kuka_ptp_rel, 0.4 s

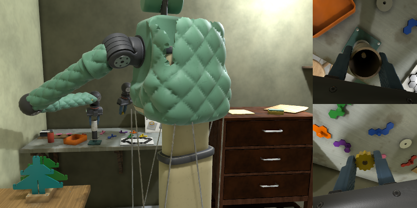R joints 80 38 -102 107 -121 67 -120, 767 -86 204, 30 7 -95, -30 95 -3, 30. L joints 50 43 -71 109 -134 80 55, 743 152 153, 30 -4 -95, -13 -99 0, 43. Torso joints 882. Base. Camera -979 719 553, 83 -54 -15, -54 -84 0

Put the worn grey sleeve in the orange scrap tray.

R: PTP_REL {A1 -0.02, A2 -0.04, A3 0.00, A4 -0.11, A5 0.05, A6 -0.04, A7 -0.08}
R: GRIP(22.0)
L: PTP_REL {A1 1.81, A2 1.77, A3 2.17, A4 -3.31, A5 2.99, A6 -0.10, A7 -1.83}
L: GRIP(39.3)
